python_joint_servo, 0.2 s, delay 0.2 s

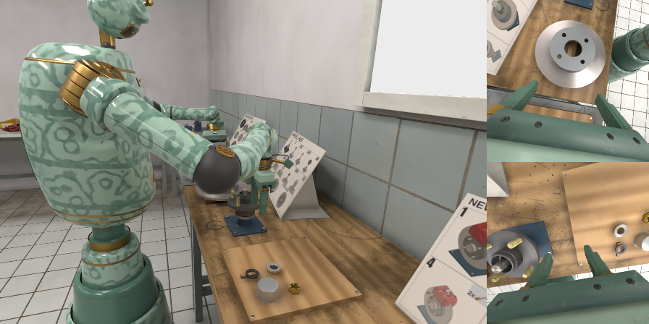R joints 62 37 -69 102 103 -116 95, 452 -173 121, 0 1 -100, 6 -100 -1, 60. L joints 31 66 -29 90 127 -98 -50, 428 388 136, 1 -48 -88, -100 -1 -1, 110. Torso joints 370. Base. Camera 190 -911 479, 27 92 -27, 96 -27 2
right.servo_j([1.080, 0.646, -1.201, 1.783, 1.799, -2.025, 1.651])
right.gripper.move(0.060)
left.servo_j([0.537, 1.147, -0.513, 1.572, 2.209, -1.719, -0.871])
left.gripper.move(0.110)
torso.move(0.370)
base.move(0.000, 0.000, 0.000)

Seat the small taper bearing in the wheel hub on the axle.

right.servo_j([0.944, 0.844, -1.123, 1.776, 1.697, -1.876, 1.352])
right.gripper.move(0.059)
left.servo_j([0.537, 1.148, -0.514, 1.574, 2.208, -1.719, -0.870])
